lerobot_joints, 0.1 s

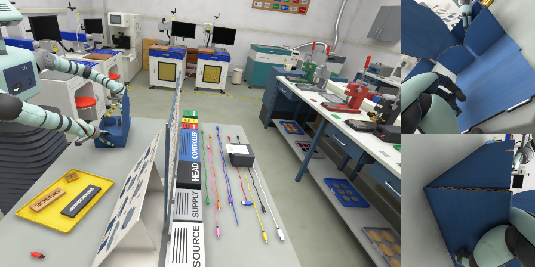R joints 84 52 -108 99 2 -14 43, 539 -96 871, 65 1 -76, -3 100 -1, 4, tips 11 30 104, 16 45 103, 4 47 104. L joints 33 63 -41 91 119 -49 -43, 488 255 854, 10 -19 -98, -45 87 -21, 28, tips 13 -11 90, 13 -67 91, 5 -36 62. Torso joints 276. Base. Camera 921 -1039 1538, 7 86 -51, 99 -2 11
{"right_j1.pos": 84.1, "right_j2.pos": 51.9, "right_j3.pos": -107.8, "right_j4.pos": 98.8, "right_j5.pos": 2.4, "right_j6.pos": -14.1, "right_j7.pos": 43.0, "right_grip.pos": 5, "right_thumb_x.pos": 11.3, "right_thumb_y.pos": 29.6, "right_thumb_z.pos": 103.6, "right_index_x.pos": 16.1, "right_index_y.pos": 45.3, "right_index_z.pos": 103.5, "right_middle_x.pos": 4.0, "right_middle_y.pos": 47.2, "right_middle_z.pos": 104.0, "left_j1.pos": 33.3, "left_j2.pos": 62.7, "left_j3.pos": -41.3, "left_j4.pos": 90.7, "left_j5.pos": 119.4, "left_j6.pos": -49.2, "left_j7.pos": -42.8, "left_grip.pos": 34, "left_thumb_x.pos": 12.8, "left_thumb_y.pos": -11.5, "left_thumb_z.pos": 90.5, "left_index_x.pos": 13.1, "left_index_y.pos": -67.1, "left_index_z.pos": 91.5, "left_middle_x.pos": 5.5, "left_middle_y.pos": -36.4, "left_middle_z.pos": 62.4, "t1.pos": 275.5, "forward.pos": 0.0, "left.pos": 0.0, "turn_left.pos": 0.0}

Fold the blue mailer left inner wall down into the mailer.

{"right_j1.pos": 81.3, "right_j2.pos": 51.6, "right_j3.pos": -105.4, "right_j4.pos": 98.2, "right_j5.pos": 0.3, "right_j6.pos": -15.1, "right_j7.pos": 42.6, "right_grip.pos": 0, "right_thumb_x.pos": 16.1, "right_thumb_y.pos": 54.0, "right_thumb_z.pos": 92.1, "right_index_x.pos": 16.7, "right_index_y.pos": 33.9, "right_index_z.pos": 98.2, "right_middle_x.pos": 4.1, "right_middle_y.pos": 41.4, "right_middle_z.pos": 101.2, "left_j1.pos": 34.3, "left_j2.pos": 61.5, "left_j3.pos": -42.5, "left_j4.pos": 90.7, "left_j5.pos": 117.2, "left_j6.pos": -48.4, "left_j7.pos": -41.2, "left_grip.pos": 35, "left_thumb_x.pos": 12.7, "left_thumb_y.pos": -11.4, "left_thumb_z.pos": 90.8, "left_index_x.pos": 13.2, "left_index_y.pos": -67.5, "left_index_z.pos": 91.5, "left_middle_x.pos": 5.5, "left_middle_y.pos": -36.4, "left_middle_z.pos": 62.9, "t1.pos": 275.1, "forward.pos": 0.0, "left.pos": 0.0, "turn_left.pos": 0.0}
